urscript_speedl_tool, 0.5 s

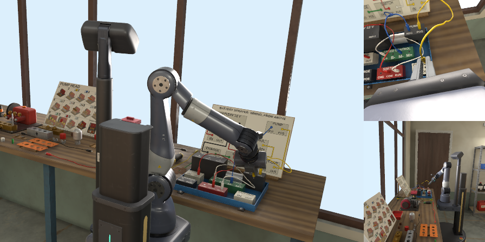R 312 526 1265, 32 74 59, 93 -13 -34, 10. Base. Camera 674, 2 26 96, 100 -7 0

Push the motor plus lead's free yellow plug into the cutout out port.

speedl(in_tool([-0.085, -0.017, 0.076, 0.07, 0.08, 0.28]), a=5)
rq_move(254)
set_base([0.000, 0.000, 0.000])
